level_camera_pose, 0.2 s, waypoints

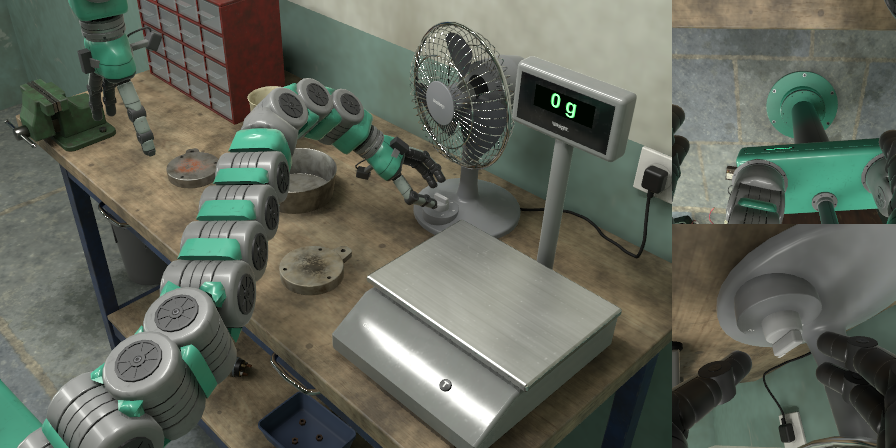R 158 828 1237, 75 66 -3, 21 -19 96, 44, tips 0 -31 145, 12 30 147, -12 30 146. L -335 564 1034, 0 100 0, 62 0 -78, 126, tips 0 75 145, 12 -74 147, -12 -74 147. Camera 906, -2 59 81, 100 3 0
R540707559575566497521481596044t500500500i500500500m500500500 L416641509500600500562500422126t500500500i500500500m500500500

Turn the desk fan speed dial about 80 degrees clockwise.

R533702557574567503513481597043t500499500i500500499 L416641508
